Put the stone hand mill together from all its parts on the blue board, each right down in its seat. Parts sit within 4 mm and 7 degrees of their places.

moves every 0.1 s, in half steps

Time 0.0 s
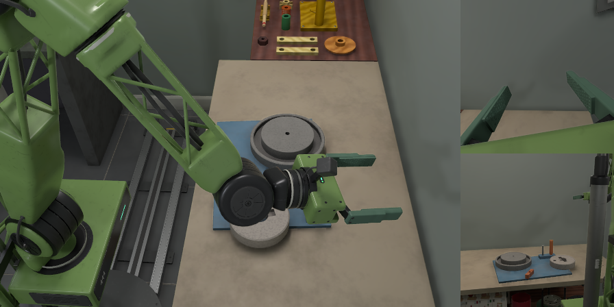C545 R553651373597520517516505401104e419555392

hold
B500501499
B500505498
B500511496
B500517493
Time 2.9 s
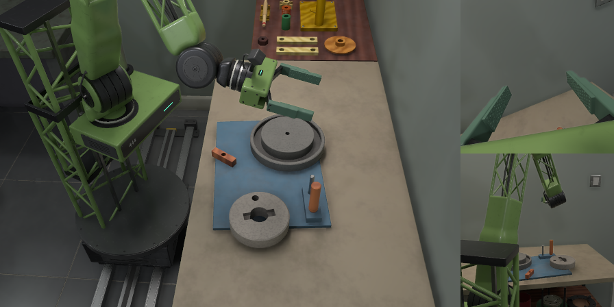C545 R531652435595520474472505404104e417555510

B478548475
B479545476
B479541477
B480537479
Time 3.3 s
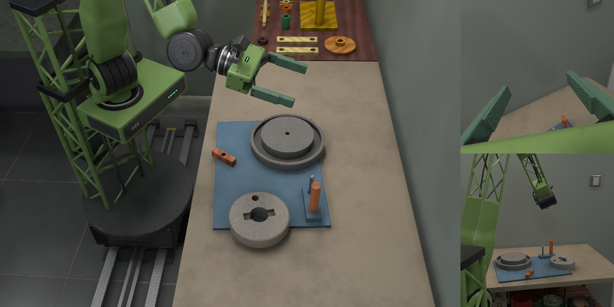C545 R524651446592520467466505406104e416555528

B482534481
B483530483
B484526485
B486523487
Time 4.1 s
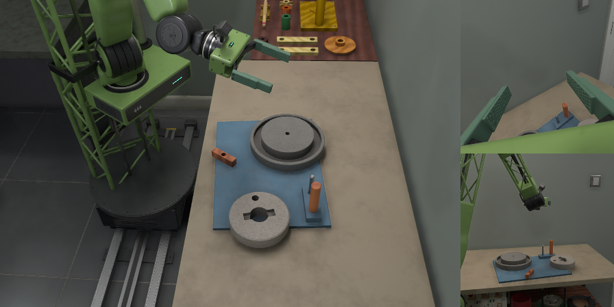C545 R515652457589520460458505409104e414555548

B498504497
hold
hold
hold
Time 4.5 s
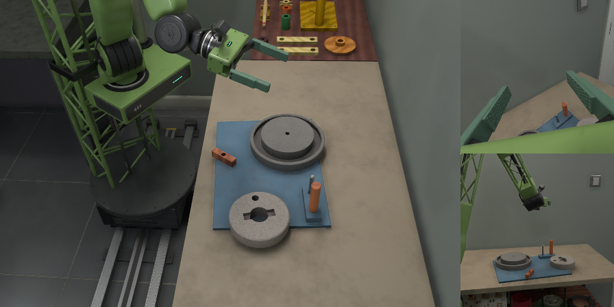C545 R514651457589520459457505410104e414555549

hold
hold
R503512501504496503467
R507526501505492506500
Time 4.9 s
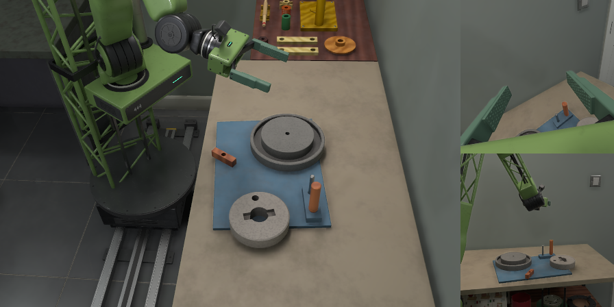C545 R515652458589521460458506409100e414555548

R513546500510484511500
R519560502512478516500
R518570500514476520500
R516572501515476522500
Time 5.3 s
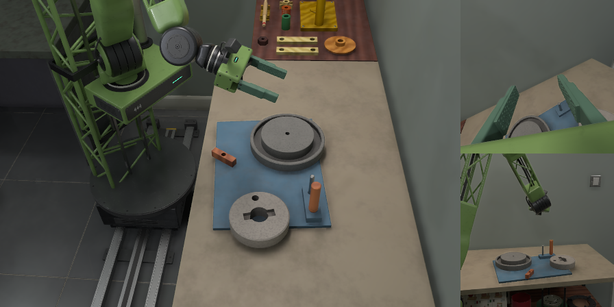C545 R518664458591533476471510405071e419558539

R511570499513476522500
R508568498512476525500
R505568497511476528500
R502566495508478530500
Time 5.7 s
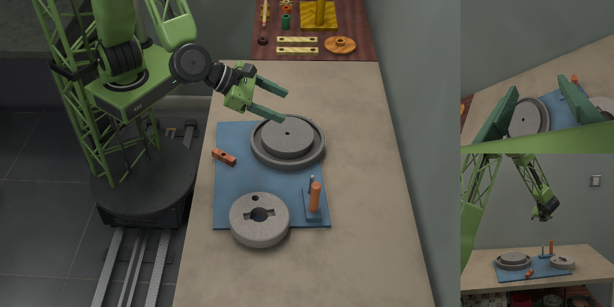C545 R520679458586551495486515402071e424563528

R496566493506478530500
R493562490503480530500
R491564487502482532500
R488560486501484533500
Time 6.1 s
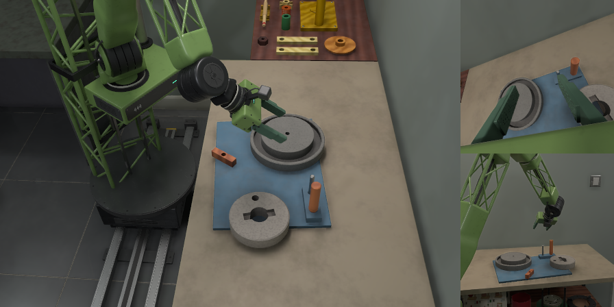C545 R519693455572569509497516401071e430569520

R484560481499486534500
R478558478496486533500
R474554475494488534500
R471552472493488535500
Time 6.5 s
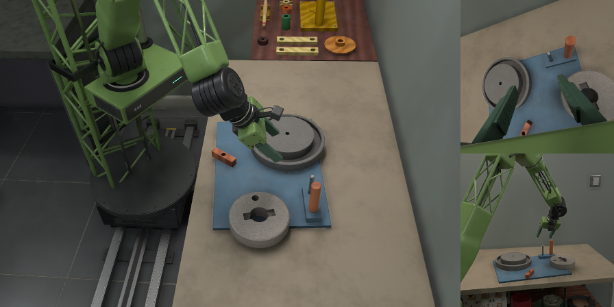C545 R514706450551585514503514401071e436574513

R468552471491490536500
R467552469488490535500
R466552468487492533500
R465554466487492533500
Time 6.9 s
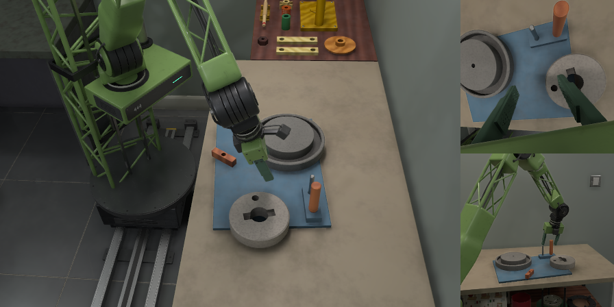C545 R507717444527596510508508401071e442579508

R466558468485492534500
R469558469485492532500
R475550477488492526500
R484540486492494520500
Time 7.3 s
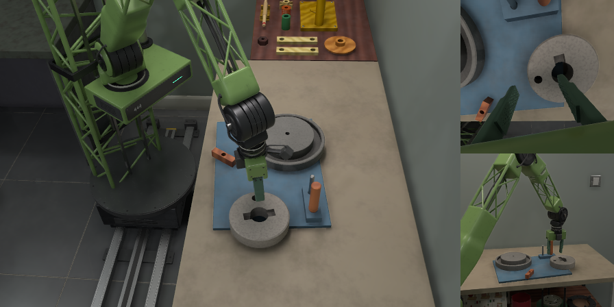C545 R501729437505600502513501401071e449585503

R493526495496496511500
R497516499
R497508499
R500504500
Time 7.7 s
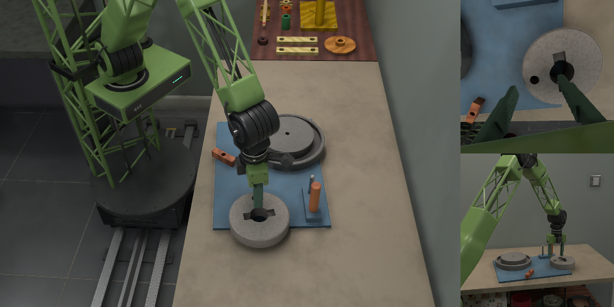C545 R500733436501600500514500401071e452587502

hold
hold
R501510502501500502500
R501522502
R501536502
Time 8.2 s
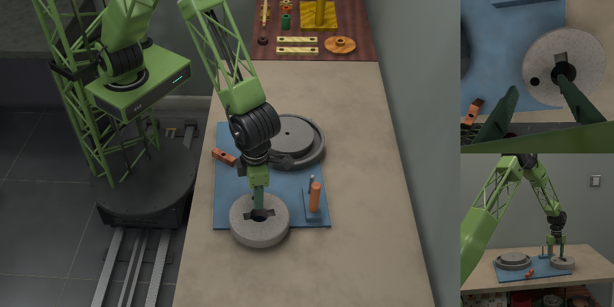C545 R500736437500600500514500401071e453589500

R500542500
R500546500
R500542500498500501500
R501530502
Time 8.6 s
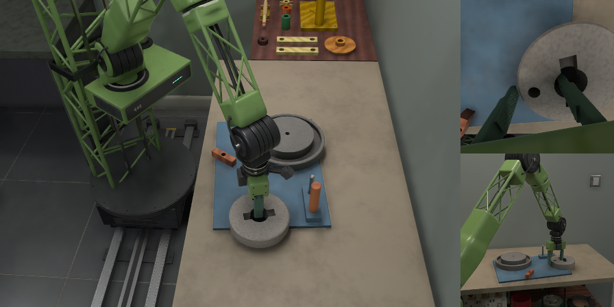C545 R500745437499600500514500401071e456593496

R501520502
R498508501
R499502498
hold
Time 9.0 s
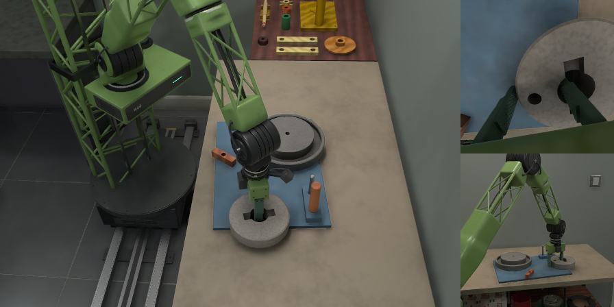C545 R500747437499600500514500401071e457594495

R500500500
R500500500500500500468
R500500500
hold
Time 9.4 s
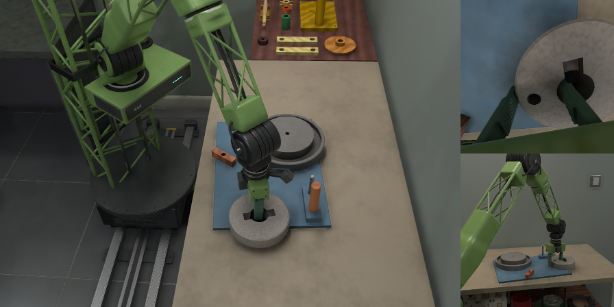C545 R500748437499600500514500401059e457595495

hold
hold
hold
R500496500
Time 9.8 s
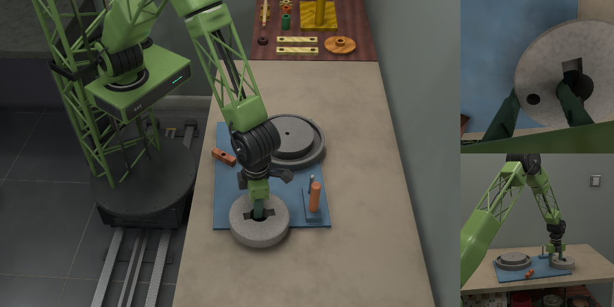C545 R500748437499600500514500401055e457595495

R500484500
R502466504499502498500
R510440520493506495500
R519420542488508495500
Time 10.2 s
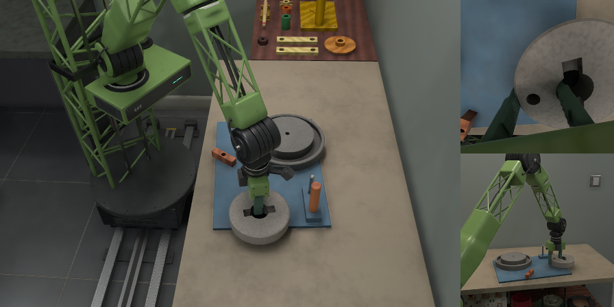C545 R501743438501600502512502401055e455592498

R527416569487508495500
R533436584490506498500
R536456596495506498500
R539474597497508499500
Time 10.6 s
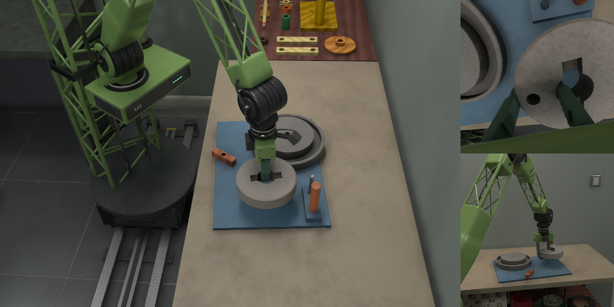C545 R507731456502600498507498400055e455581515

R537478598497508499500
R536478600496506500500
R536480600496506500500
R538480600496506500500
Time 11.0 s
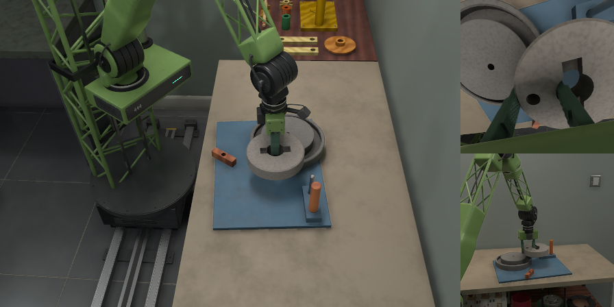C545 R515728478502600499501499400055e458576528

R535482599495504498500
R537486598495504498500
R533490591
R529496577496500502500
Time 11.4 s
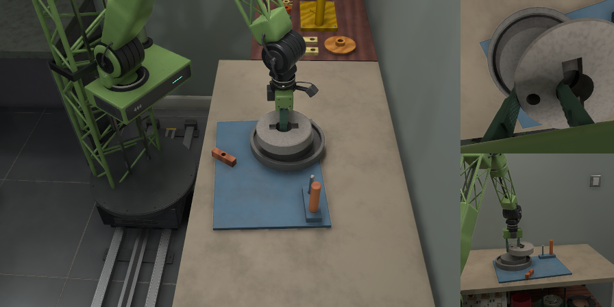C545 R523727499502600500497500400055e462573540

R518504556497500504500
R512510534497502504500
R505508515
R501502502496500500500
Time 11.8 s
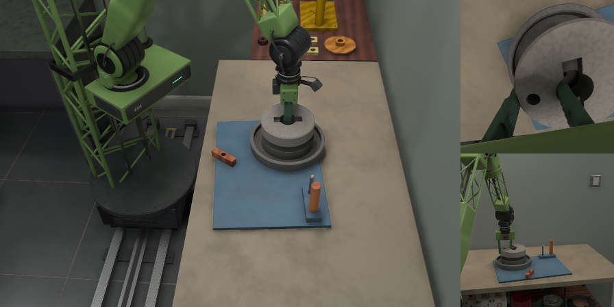C545 R526731509500600501497501400055e467575543

R499496498
R501494497
R499492498494500501500
R499490498492500502500
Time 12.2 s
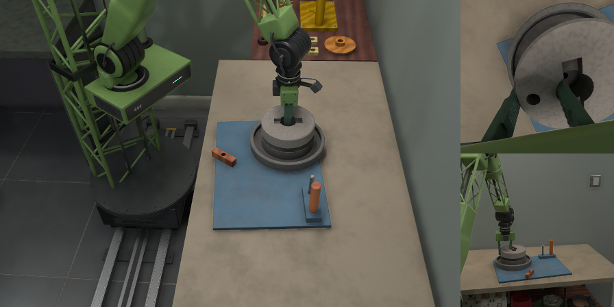C545 R526732509500600502497502400055e467575543

hold
hold
hold
hold
R498490496
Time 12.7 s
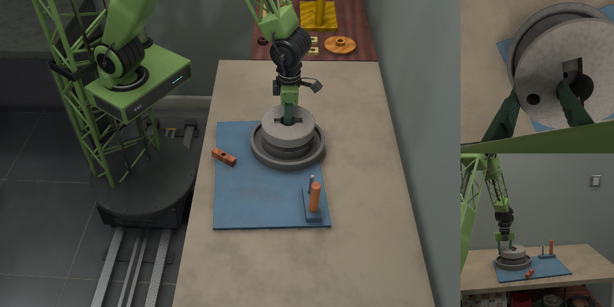C545 R526732509500600501497501400055e468575543

hold
R498488496
R499488498493500499500
hold
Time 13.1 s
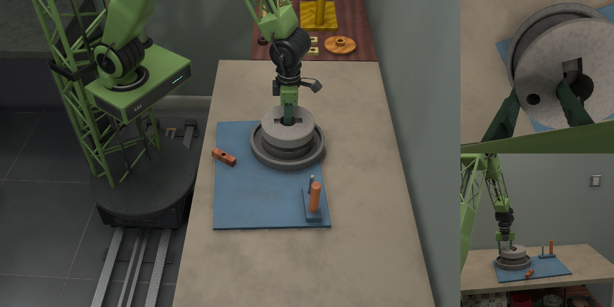C545 R526732508500600500497500400055e467575543

R499490498494500501500
R498492496
R498498496
R496502497494500501500
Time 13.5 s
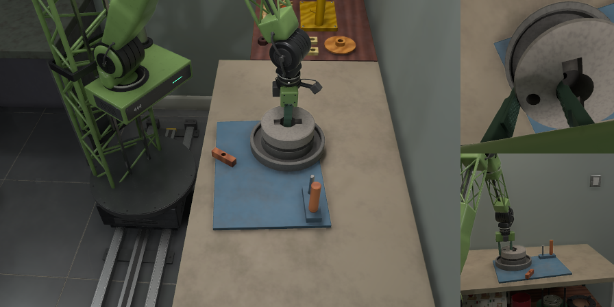C545 R526733508500600500497500400055e468576543

R497504499493500504500
R499502498
R501502497
R496498497
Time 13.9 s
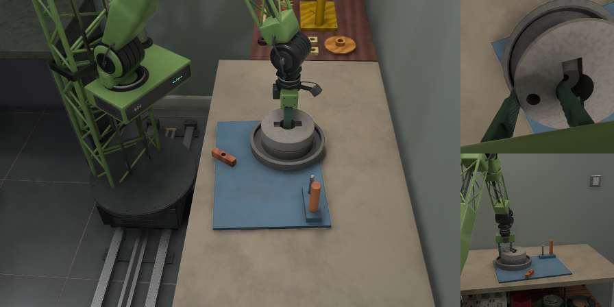C545 R526735508499600499497499400055e470577542

R499498498494500501500
hold
hold
R500490500
hold
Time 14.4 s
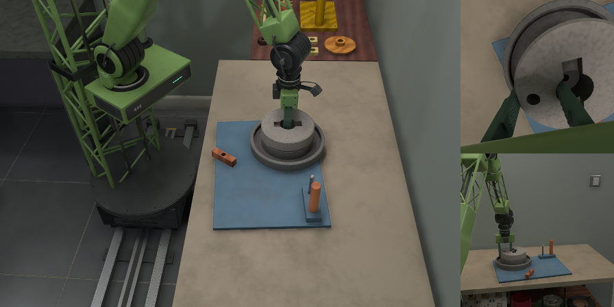C545 R526735508499600500497500400055e470577542

hold
hold
hold
R499500498500500500513
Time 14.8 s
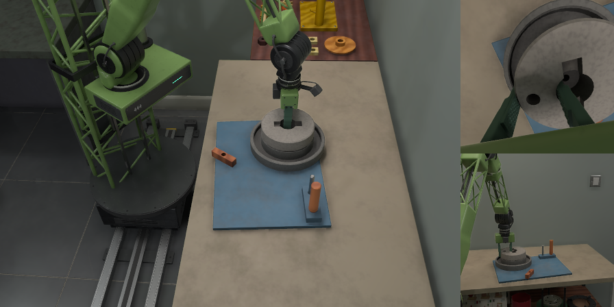C545 R526735508499600500497500400055e470577542

hold
hold
hold
R499498498
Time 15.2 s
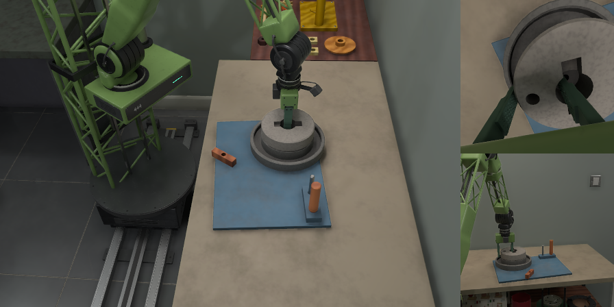C545 R526735508499600500497500400069e470577542

R499492498
R499480498
R499462498
R497452499
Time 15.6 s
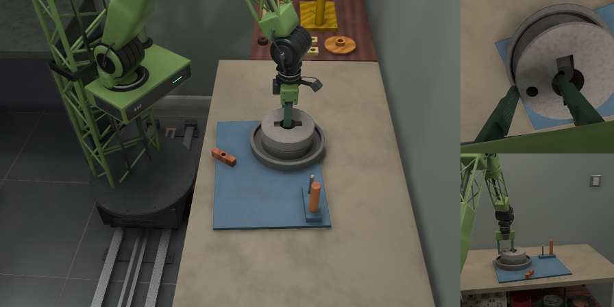C545 R526729508499600500497500400069e467575543

R500458500
R500472500
R500488500
hold
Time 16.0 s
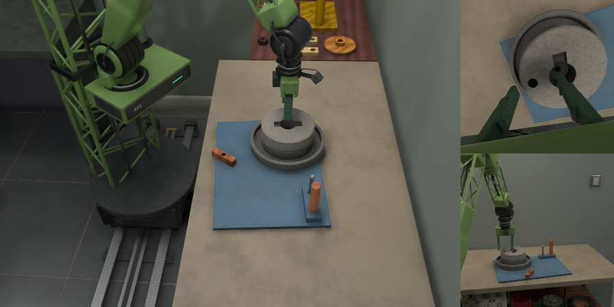C545 R526724508499600500497500400069e463572546

hold
hold
hold
R501500502
hold
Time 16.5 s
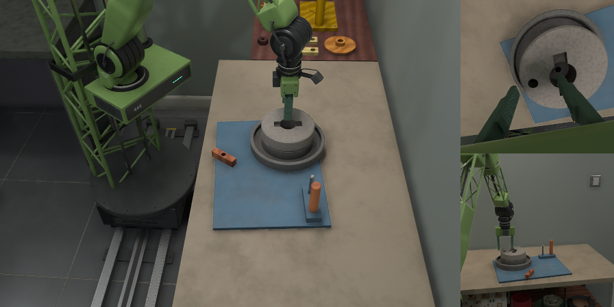C545 R526724508499600500497500400069e463572546

hold
hold
R505494488500502496462
R508488471500506491500
R513486445503512483500
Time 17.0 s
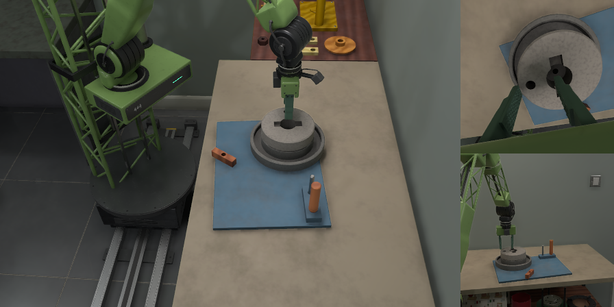C545 R527723505502600500495500400053e462572545

R521490421504516476500
R525494405504518471500
R527496400501520470500
R526496394497520470500
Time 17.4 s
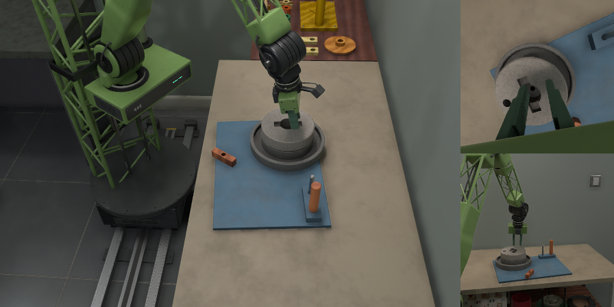C545 R532721486522598501482505402031e458573534

R526498394495520471500
R525498392491520473500
R525500392489520477500
R521506394488518479500
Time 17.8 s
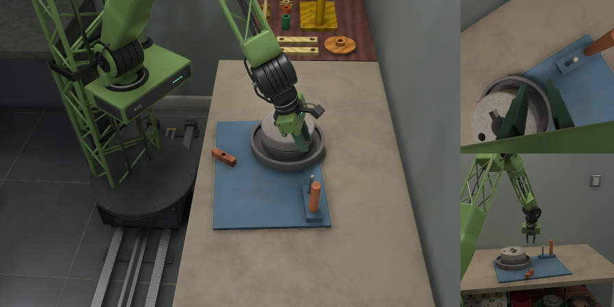C545 R537721463539592491469504405031e456578523

R520512396488518484500
R516526414488514490500
R512538438493510495500
R505542469496506497500
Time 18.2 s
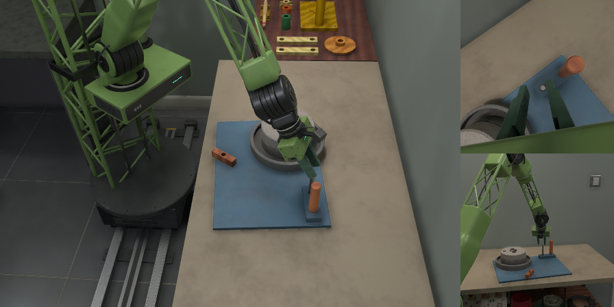C545 R540726444545587481459501409031e459584513

R503538492
R501526502
R500514500
R500506500
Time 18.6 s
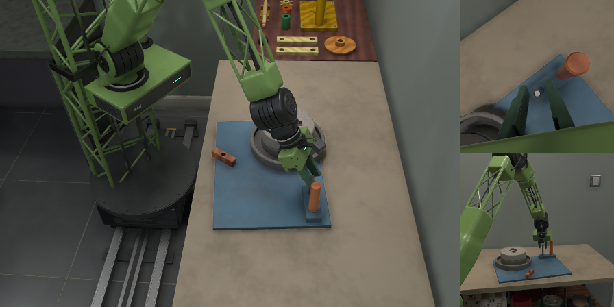C545 R540732443545587479458500409031e462588510

R501504502
hold
R500500500
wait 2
R500500500500500500470
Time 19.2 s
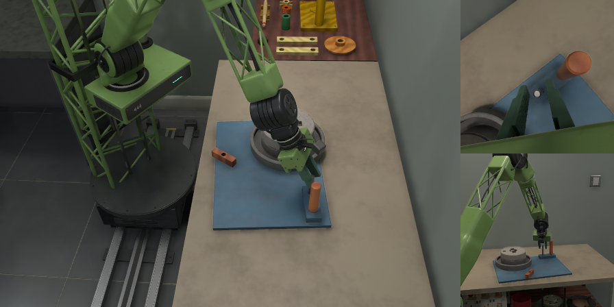C545 R541733443545587479458500409031e462588510

hold
hold
hold
hold
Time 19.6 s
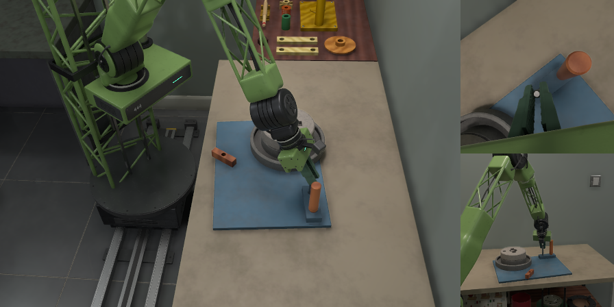C545 R541733443545587479458500409011e462588509

hold
hold
hold
R500498500
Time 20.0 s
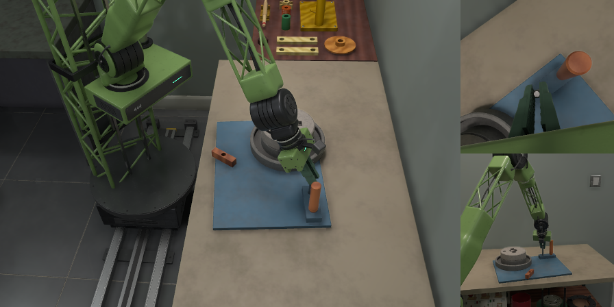C545 R541733443545587479458500409010e462588509

R500492500
R500482500
R500466500
R499448503499502498500
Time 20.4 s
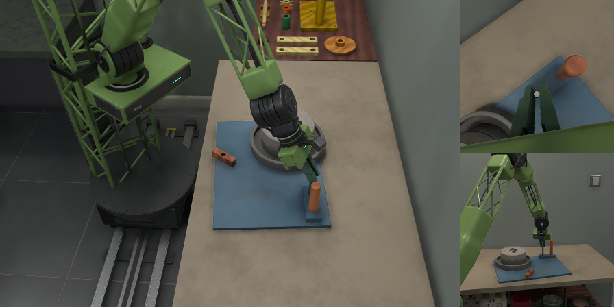C545 R541729443545587479458500409010e461586511

R498428505497510495500
R498418514495518489500
R493422539494526487500
R487434564496534488500
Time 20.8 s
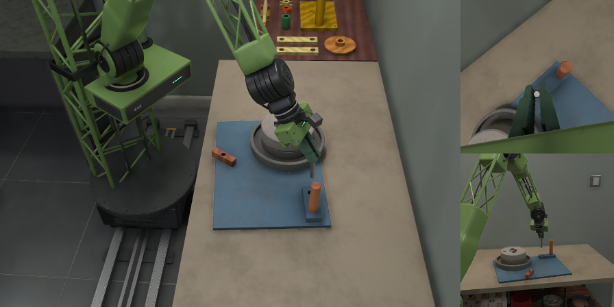C545 R540713447548583471447501415010e454576522

R482454576498534492500
R479474579500532496500
R481488574501528497500
R481496565503524501500
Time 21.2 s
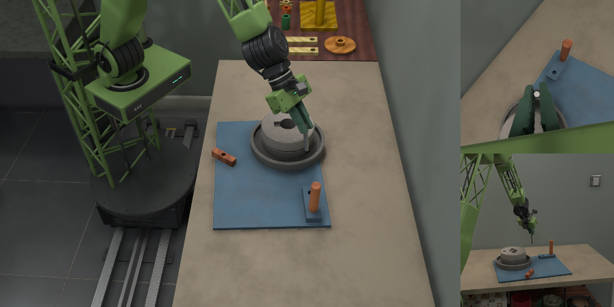C545 R536705464544580459429503430010e449568539

R481502556504522503500
R483502555504520504500
R481502574506524504500
R474508593507530505500
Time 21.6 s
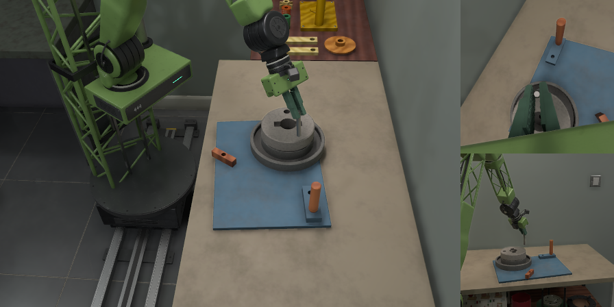C545 R532705477535582455418504443010e448565548

R475524590507526510500
R479542571508520512500
R488552539507512510500
R495550516
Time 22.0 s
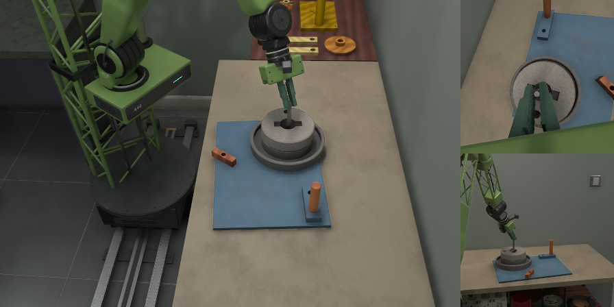C545 R528712492522586455410500457010e453565554

R498538501
R502522499
R500508500
R500504500
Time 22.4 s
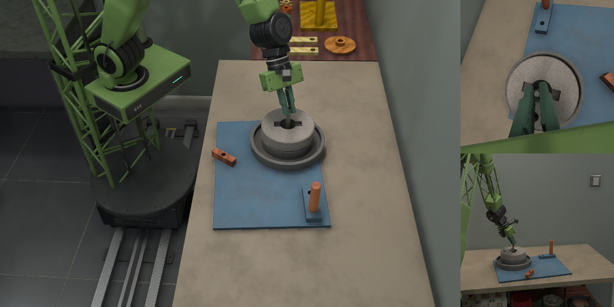C545 R527718493521587455410500457010e457567552

hold
hold
R500500500
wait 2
R500502500
R500506500
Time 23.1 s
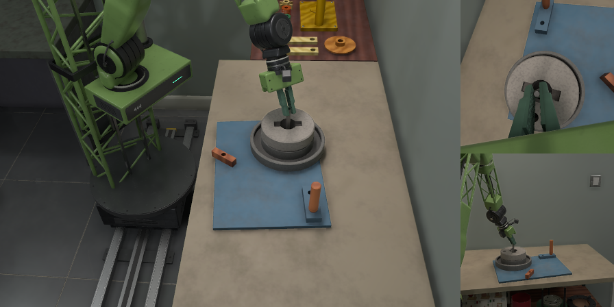C545 R527718493521587455410500457010e458567552

R499510498501500497500
R500512500
R500516500500500500500
R500520500
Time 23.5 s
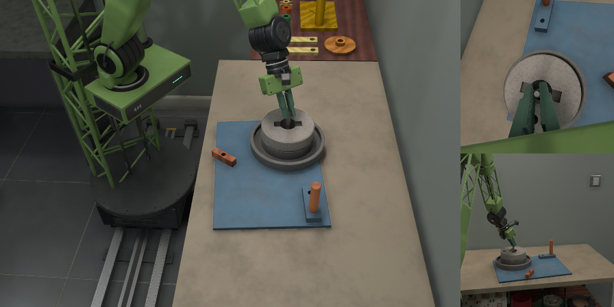C545 R527721492522587455410501457010e459569551

R500522500
R500526500
R502530499
R502530499
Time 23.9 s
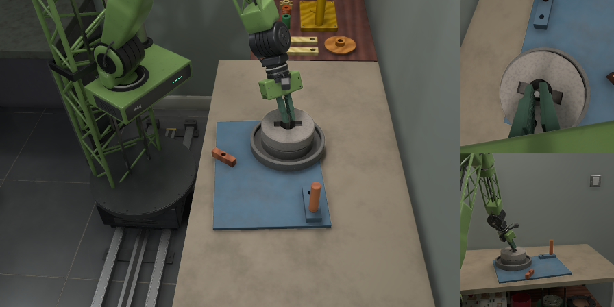C545 R527725492522587455410501457010e463571549

R500528500
R500528500
R500528500
R502538499
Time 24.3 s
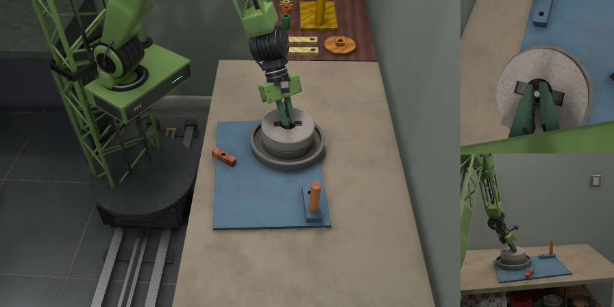C545 R527728493523586454410501457010e465572548

R502540499
hold
R501528497
R501512497
